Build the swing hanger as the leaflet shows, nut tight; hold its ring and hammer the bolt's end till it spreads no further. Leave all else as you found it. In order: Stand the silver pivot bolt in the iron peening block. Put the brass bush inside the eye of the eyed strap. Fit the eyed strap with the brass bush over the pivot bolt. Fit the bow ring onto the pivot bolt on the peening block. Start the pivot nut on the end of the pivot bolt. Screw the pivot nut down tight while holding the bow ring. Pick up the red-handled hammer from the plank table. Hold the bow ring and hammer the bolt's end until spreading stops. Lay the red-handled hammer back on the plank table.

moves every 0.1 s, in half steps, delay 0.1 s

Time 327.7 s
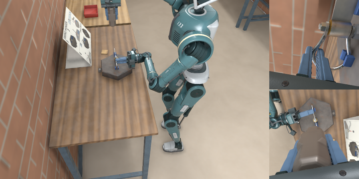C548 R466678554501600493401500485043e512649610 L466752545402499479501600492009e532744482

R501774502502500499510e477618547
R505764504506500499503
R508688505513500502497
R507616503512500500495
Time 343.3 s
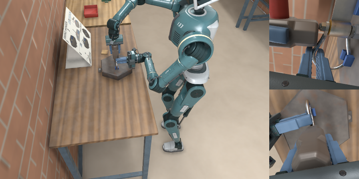C548 R465740554500600499401500486043e507673616 L466752545402499480501600491009e532745482

R494326499490500499500
R498268497486500500500
R496248498488502500500e528396485
R499266498e526400455
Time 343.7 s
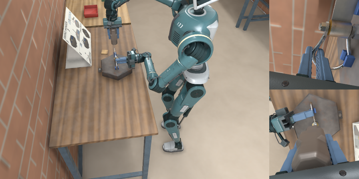C548 R465704555502600492401501486043e510661618 L465752545402499479501600491009e532745482

R501334497e522430456
R503412498e511466472
R500502500e502502503
R500580500e493532530
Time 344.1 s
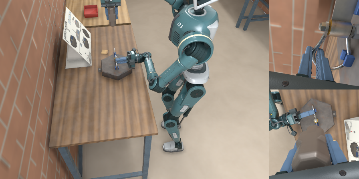C548 R466676554502600490401500486043e514646611 L466752545402499479501600492009e532745482

R501690502e480580550
R503774501503498501510e474616545
R506764501509498499503e474612511
R507700500517500501496e480578479
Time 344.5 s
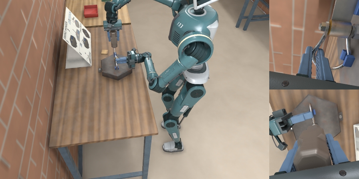C548 R465722555501600492401500486050e510663619 L466752545402499479501600491009e532745482

R506618499
R504548502506498501490
R503520505502498499460
R501516506502500496490
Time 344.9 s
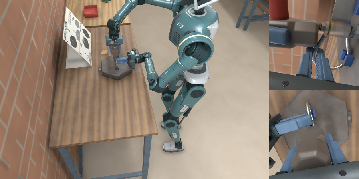C548 R465741554499600498401499486043e507673616 L466752545402499480501600492009e532745482

R501516506502500496490
R501516506503500498490
hold
hold
hold
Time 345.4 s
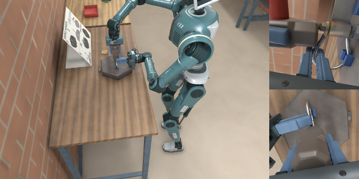C548 R465741554499600498401499486043e507673616 L466752545402499480501600492009e532745482

hold
R501474506
R501420506501500497500
R494332499488502500500
R495268496480502498500
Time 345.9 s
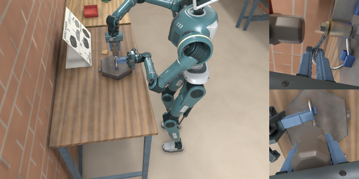C548 R465731555501600498401501486043e508670617 L465752545402499479501600492009e532745482

R496240498486500500500
R497260499
R502328496e522424456
R503410498e515458474
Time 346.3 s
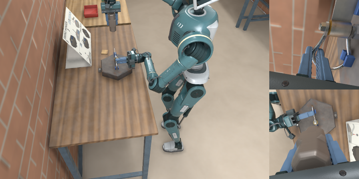C548 R465681554502599489401500486043e512651614 L465752545402499479501600491009e532745482

R501502502e500500504
R500580500e492534529
R500688500e480580548
R503772501502500499510e474618545
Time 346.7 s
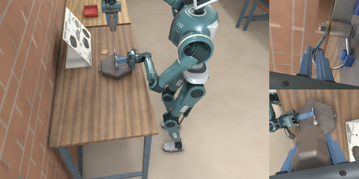C548 R465690554501599489401500486043e513650615 L466752545402499479501600492009e532744482

R507768503510500501503e474610511
R507694503520498502492e478578476
R506616499517498501495e486546473
R506552501508500497490e493522485
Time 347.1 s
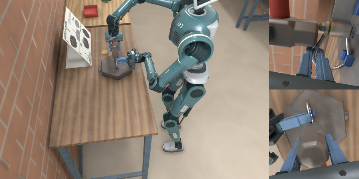C548 R465737554499600497401499486043e508671618 L466752545402499480501600491009e532744482

R503530505502500496460e499512498
R502508503501500497490
R504508502502500499490
R502508503502500499490
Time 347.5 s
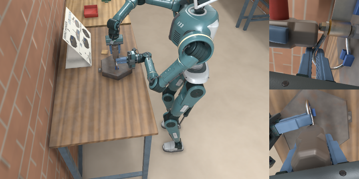C548 R465741554499600499401499486043e507673616 L466752545402499480501600492009e532744482

hold
R502508503
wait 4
R502466503
R500412504501500497500
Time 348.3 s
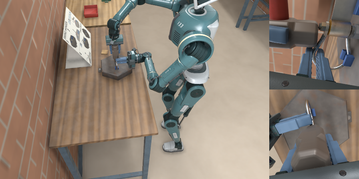C548 R465740554499600499401499486043e507673616 L466752545402499480501600492009e532744482

R493326500490500499500
R497268499482502497500
R497248502486502500500
R498266501e527400457
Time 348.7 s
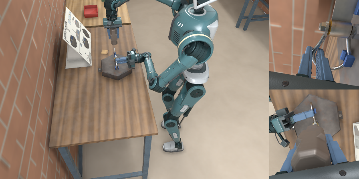C548 R465704555502600491401501486043e510661619 L465752545402499479501600491009e532744482

R501334497e523426453
R502410496e513462471
R500500500e501500502
R500582500e492534529
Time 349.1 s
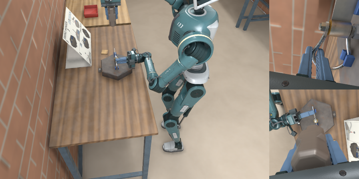C548 R465676555501599489401500486043e514646612 L466752545402499480501600492009e532744482

R501688502e480578548
R503772501502500499510e474616545
R507764500510498501503e473610510
R508688497518498503495e477578474
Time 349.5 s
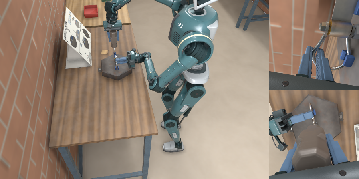C548 R465722555502600491401500486048e510663620 L465752545402499479501600491009e532745482

R508616497516498499495e485548472
R504558502506500499460e493520485
R503532505502500499460e500508500
R502514503502500499460e500504500
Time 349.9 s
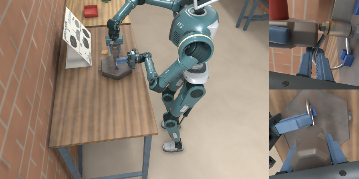C548 R465741554500600498401499486043e507673616 L466752545402499479501600491009e532744482

R502506503e498506497
Re498506497
hold
hold
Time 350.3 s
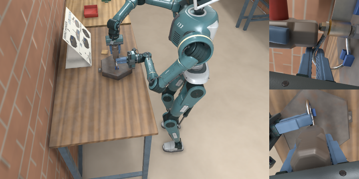C548 R465741554500600499401499486043e507673616 L466752545402499480501600491009e532745482

hold
R502464503
R500410504499500498500
R493326500488500500500
R496272500480500498500
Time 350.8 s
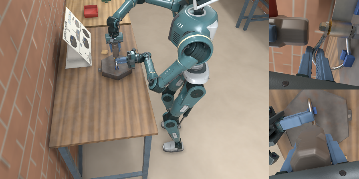C548 R465734555501600498401501486043e508670617 L465752545402499479501600492009e532745482

R496250500483502499500
R498270501e525402461
R502332496e519424455
R503410498e510462470
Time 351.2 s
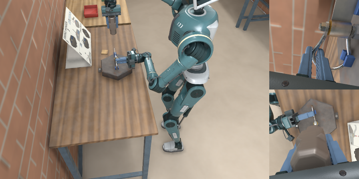C548 R465686555502599488401501486043e513651616 L465752545402499479501600491009e532745482

R500504500e501502502
R498582501e492534529
R499696503e478584549
R503784501503498501510e473620543
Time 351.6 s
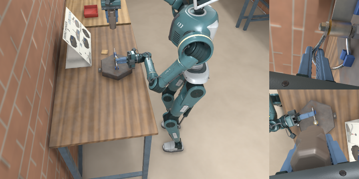C548 R465685555502599488401500486043e513650615 L466752545402499479501600492009e532745482

R509772499513498499503e474608504
R508696497522500501493
R506610499517500501500
R503542501507500500460
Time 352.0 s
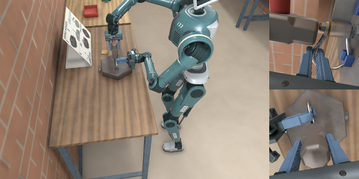C548 R465737554501600496401500486044e507672617 L466752545402499480501600491009e532745482

R502516503502500499460
R502516503502500499490
R502516503501500497490
R502516503501500497490
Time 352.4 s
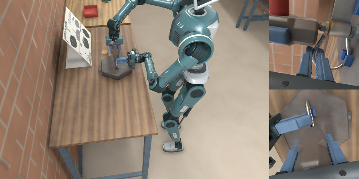C548 R465741554499600499401499486043e507673616 L466752545402499480501600491009e532745482

hold
hold
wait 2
R500472504
R500420504
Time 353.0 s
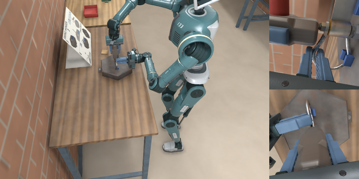C548 R465741554499600499401499486043e507673616 L466752545402499480501600491009e532745482

R495332496497500499500
R498262489496500500500
R499240491
R500264496e531396452
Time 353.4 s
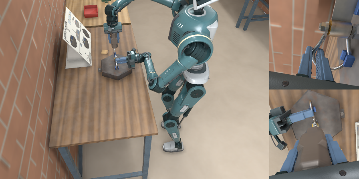C548 R465711554501600497401501486043e509660616 L465752545402499479501600491009e532745482

R500336500e523428453
R502410499e515462472
R502502499e502502503
R500582500e491534531
